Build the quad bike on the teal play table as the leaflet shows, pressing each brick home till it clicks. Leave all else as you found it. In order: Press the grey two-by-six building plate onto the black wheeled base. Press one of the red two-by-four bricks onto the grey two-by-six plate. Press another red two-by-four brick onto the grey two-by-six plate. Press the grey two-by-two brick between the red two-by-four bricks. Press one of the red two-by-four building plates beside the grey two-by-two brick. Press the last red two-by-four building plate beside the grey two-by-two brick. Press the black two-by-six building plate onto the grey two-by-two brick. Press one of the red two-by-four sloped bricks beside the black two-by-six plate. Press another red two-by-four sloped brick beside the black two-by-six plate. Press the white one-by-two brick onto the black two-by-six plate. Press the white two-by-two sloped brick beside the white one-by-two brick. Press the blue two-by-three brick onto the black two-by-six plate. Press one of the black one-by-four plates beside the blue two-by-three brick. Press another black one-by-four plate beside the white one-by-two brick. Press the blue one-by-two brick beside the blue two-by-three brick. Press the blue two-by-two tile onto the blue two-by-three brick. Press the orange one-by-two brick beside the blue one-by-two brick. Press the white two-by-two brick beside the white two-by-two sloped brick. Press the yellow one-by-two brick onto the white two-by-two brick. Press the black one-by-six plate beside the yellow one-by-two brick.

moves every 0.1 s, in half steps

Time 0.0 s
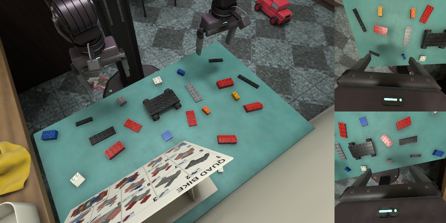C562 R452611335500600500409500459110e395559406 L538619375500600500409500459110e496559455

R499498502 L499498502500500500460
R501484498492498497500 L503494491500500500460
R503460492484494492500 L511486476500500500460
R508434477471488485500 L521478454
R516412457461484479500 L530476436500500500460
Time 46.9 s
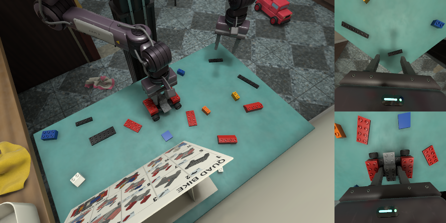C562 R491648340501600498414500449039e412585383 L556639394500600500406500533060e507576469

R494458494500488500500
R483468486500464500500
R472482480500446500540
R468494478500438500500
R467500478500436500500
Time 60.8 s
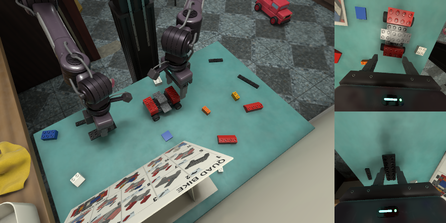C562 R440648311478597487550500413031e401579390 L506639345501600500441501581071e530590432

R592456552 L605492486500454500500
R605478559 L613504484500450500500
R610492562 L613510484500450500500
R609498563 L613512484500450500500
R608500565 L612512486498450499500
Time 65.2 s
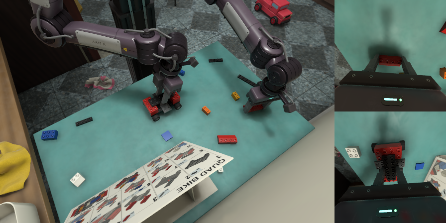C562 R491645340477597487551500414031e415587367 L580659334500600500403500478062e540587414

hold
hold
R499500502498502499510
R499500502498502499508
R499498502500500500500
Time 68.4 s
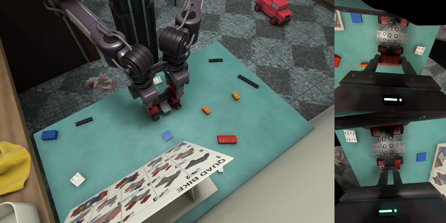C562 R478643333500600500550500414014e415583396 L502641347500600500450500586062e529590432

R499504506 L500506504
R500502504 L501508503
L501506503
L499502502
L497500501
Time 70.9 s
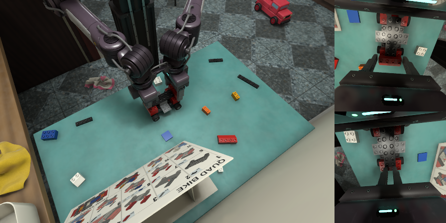C562 R478644333500600500550500413014e414583396 L502644347500600500450500587072e530590432

hold
R499490502 L499488502
R499472502 L501466503
R485464494500504500540 L509446512
R458474482500510500540 L530434530
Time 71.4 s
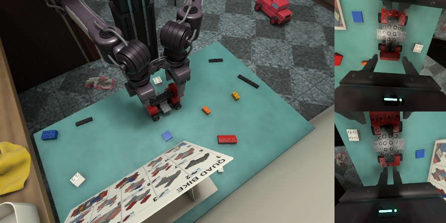C562 R475639331500600500548500412014e416582399 L504636348500600500450500587070e528590433

R440486477500522500540 L555442550500498500500e501498553
R437494478499542502540 L575470568500492500500e509494575
R443498476499556502540 L588496577500482500489e507486588
R447500476500560500526 L592510579501468498500e504478590
R452502479500554500500 L592516579501458498500e496474587
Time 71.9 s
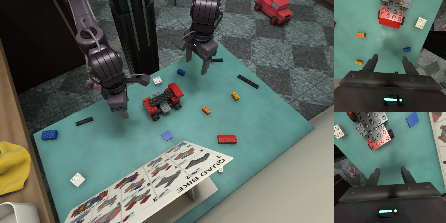C562 R459638325501600501505500400059e422580407 L525631367500600500435500576070e528587454

R463506485499540502500 L591520581501456498500
R477506492499524502500 L589518580501456498500
L588518577500454500500
R497500501500502500500 L580518570500458500500
L571514563501464498500
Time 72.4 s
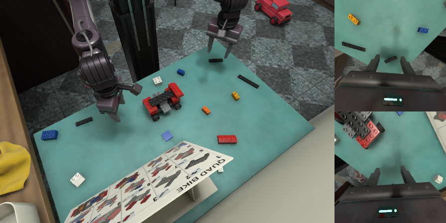C562 R455639323500600500490500401059e424580408 L549636387499600500411499545059e515578470

L556512548501472498500
L537514533501480498500
L520512518501488498500
L507506508
hold
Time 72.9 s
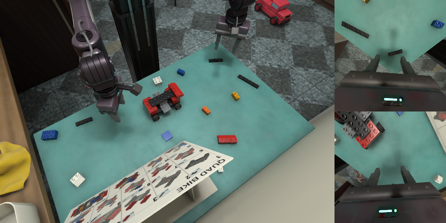C562 R455639323500600500490500401059e424581408 L556639393500600500406500533059e507576469

L499500502
hold
B503503500
B511511500
B522521500
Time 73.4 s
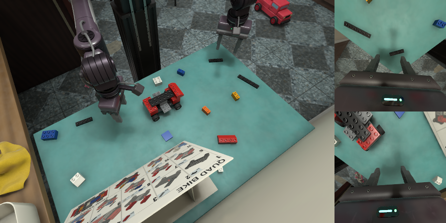C562 R458639322501600500490500401059e427580407 L559638393501600500406501533059e510576469

B530529500
R511500497 L513504498499500502500 B531531500
L505502498 B525525499
B514514499
hold
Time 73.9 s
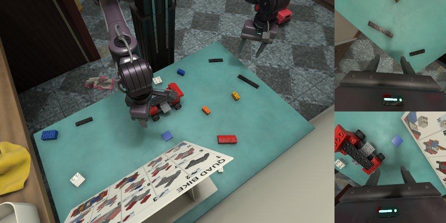C562 R478639318499600500490500401059e446580403 L579640388499600500406499533059e528576464

hold
hold
hold
hold
hold
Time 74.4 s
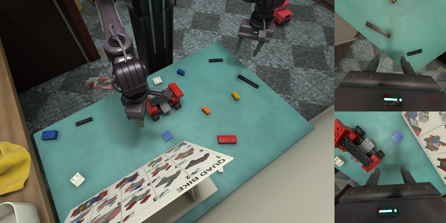C562 R476639318500600500490500401059e445581403 L576639388500600500406500533059e528576464

hold
hold
hold
R499494502 L499494502
R500480500e500482500 L500480500e500482500
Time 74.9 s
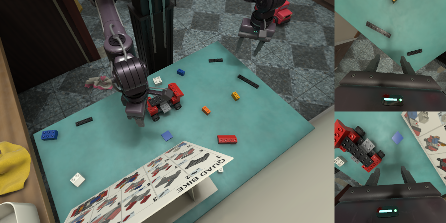C562 R476638318500600500490500401059e445581403 L576638389500600500406500533059e528576464

R500464500e500464500 L500464500e500464500
R500452500e500456500 L499454502e500456500
R499450502e500458500 L499450502e500458500
R499454502e502458501 L499452502e500458500
R499464502e500458500 L499464502e500458500
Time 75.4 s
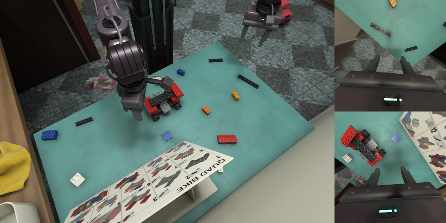C562 R476626318500600500490500401059e445570403 L576626389500600500406500533059e528565464

R499480502e498468499 L499480502e502468501
hold
hold
hold
hold
hold
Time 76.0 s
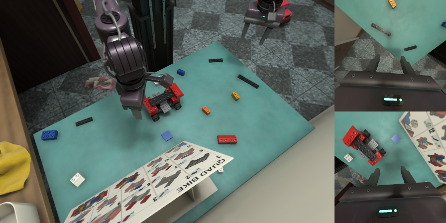C562 R476624318500600500490500401059e445566403 L576624389500600500406500533059e528561465

B500496500
B500484500
B500470500
B500458500
B500452501
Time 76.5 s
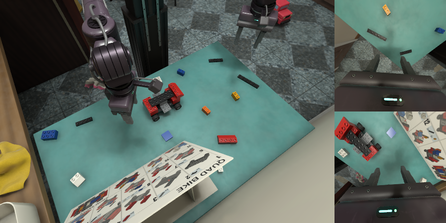C562 R467624312500600500490500401059e436566397 L567624383500600500406500533059e519561459

B500451501
B500456500
B500466500
B500480500
hold
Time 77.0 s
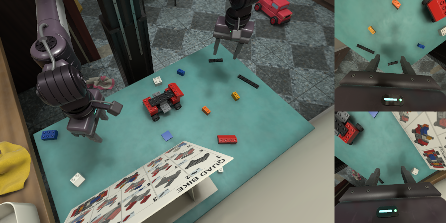C562 R448625300500600501490501401059e417566385 L548624371500600500406500533059e500561447

hold
hold
hold
hold
hold
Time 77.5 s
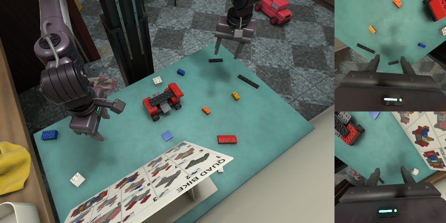C562 R449624301500600500490500401059e418566386 L550624372500600500406500533059e501561447

hold
hold
hold
hold
L499504477500496500520
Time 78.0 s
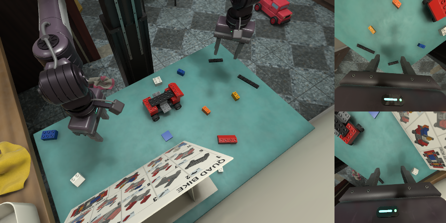C562 R449624301500600500490500401059e418566385 L549624372500600500406500533059e501561447

L499512447500492500500
L500524420500490500500
L499536400500488500500
L499544388500484500500
L499546384500484500500
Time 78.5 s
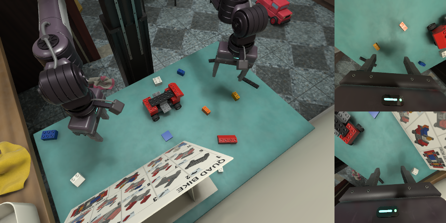C562 R449624301500600500490500401059e418566386 L549632349500600500403500523079e517572433

L497544383498484499500
L496544382497484501500
L497546383497484501500
L498544385498484499500
L496540398498486499500
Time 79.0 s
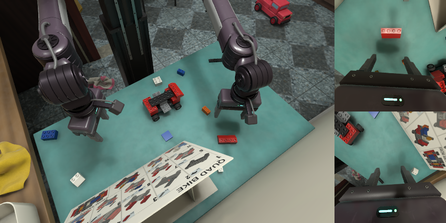C562 R449624301500600500490500401059e418566386 L549645317500600501400500507079e527575402

L495534413497488501500
L496526439497492501500
L497518464497494501500
L497510485
hold
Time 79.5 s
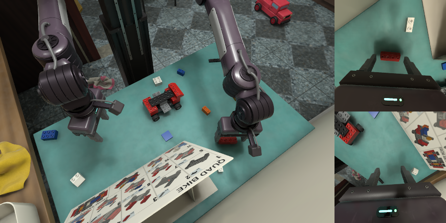C562 R449624301500600500490500401059e418565386 L549652301500600500400500500079e529571386

hold
hold
L499512502
L500526500
L500528500
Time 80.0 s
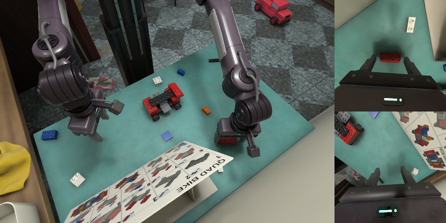C562 R449624301500600500490500401059e418566386 L549654301500600500400500500079e529571384

L497522501
L499512502
hold
hold
L500498504502500501473
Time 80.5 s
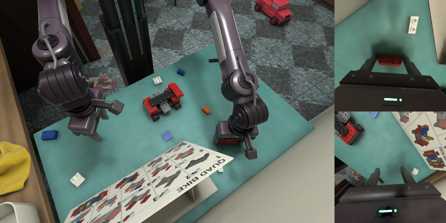C562 R449624301500600500490500401059e418566386 L549659301500600500400500500079e529570383

hold
hold
L499500502
hold
hold
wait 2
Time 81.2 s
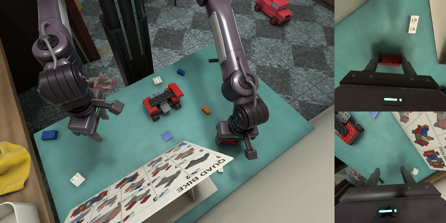C562 R449624301500600500490500401059e418566386 L549659301499600500400499500062e529570383

L499484518498502499500
L498470538498506499500
L493468571500510500500
L492470600500512500500
L492472616500512500500
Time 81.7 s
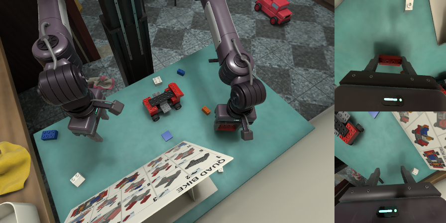C562 R449624301500600500490500401059e418565386 L547652315500600499400500507062e526575401

L491474622502512501500
L490474624502514501500
L490474624500514500500
L490474624501514498500
L490476624501514498500
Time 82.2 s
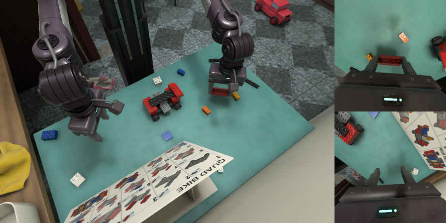C562 R449624301500600500490500401059e418566386 L545646345500600499402500518062e518572433

L490476624502514501500
L490476620502514501500
L491478606500512500500
L492482587500510500500
L495490561500506500500
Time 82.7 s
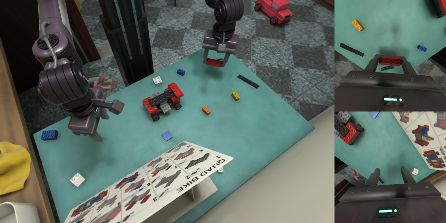C562 R449624301500600500490500401059e418566385 L542639378500600500405500531062e504557455

L498498538501504498500e475476516
L499500518e487488507
L499500506e501498503
Le504500502
hold
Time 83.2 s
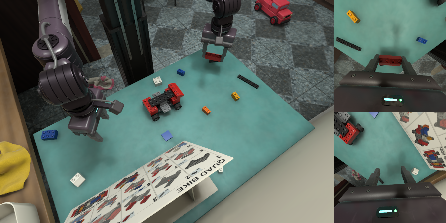C562 R449624301500600500490500401059e418566385 L542639383500600500405500533062e500554457

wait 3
L500500500
hold
hold
R503490520 L498500499
R506480540
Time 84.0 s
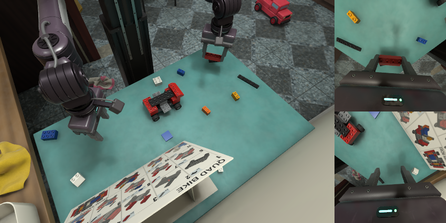C562 R449623302500600500490500401059e417565387 L542639383500600500405500533062e500554457

R511476565 L499500502
R513478582
R515480583
R513482573
R510490553
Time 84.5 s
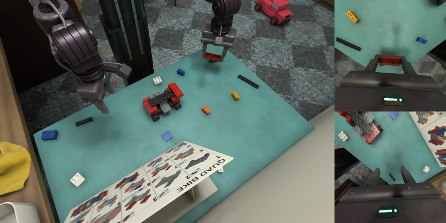C562 R452618320500600500490500401059e397553393 L542639383500600500405500533062e500554457

R506500535
R503502515
R502500505500500500500
hold
hold
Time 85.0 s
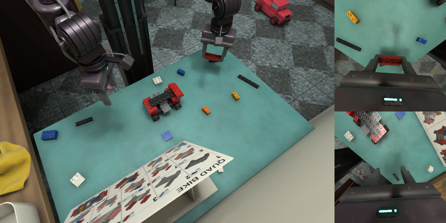C562 R453618327500600500490500401059e391550390 L542639383500600500405500533062e500554457

hold
hold
R501500498
hold
hold
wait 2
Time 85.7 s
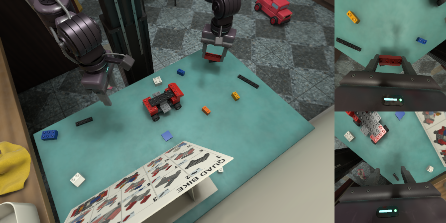C562 R453618327500600500490500401059e391551391 L542639383500600500405500533062e500554457

Re512500511
hold
Re521502516
R498502499 L500498500500502500500
R487512491e533504522 L494490494500518500500
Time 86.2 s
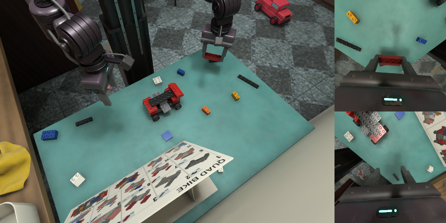C562 R453618326500600500490500401059e395551393 L542639383500600500406500533062e501554457

R473524483e544504528 L484482487500538500500
R460544476 L474484481500554500500
R453562470 L469490477501564503500
R451566469 L469494474501570503500
R453560470 L465496472500570500500
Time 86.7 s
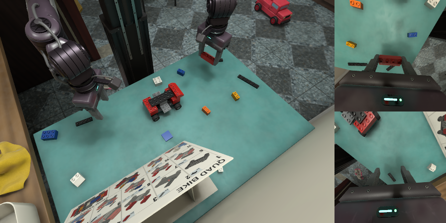C562 R443631320500600500490500401059e408554398 L535636378500600500434500575062e512556460

R462548477 L464498474500570500500
R478534486 L466498475500570500500
R489518492 L466498475499568502500
L466498475500568500500
L466498475500570500500
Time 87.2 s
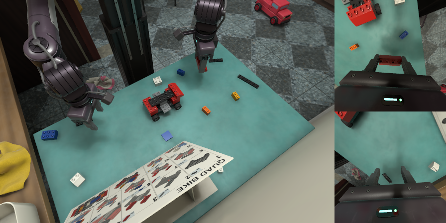C562 R437639316500600500490500401059e411557396 L526635370501600500495500600062e528560456

L467498473500570500500
L467498473499568502500
L466498475501568503500
L464498474500570500500
L464500474500570500500
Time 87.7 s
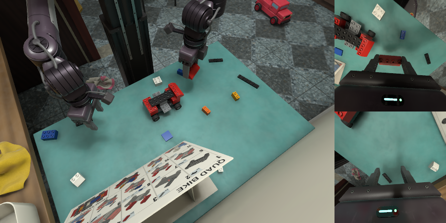C562 R437639316500600500490500401059e411557396 L517635363500600500558500581062e533566447

L466500475500570500500
L465498477500568500500
L468498476500568500500
L466498475500570500500
L466498475500570500500
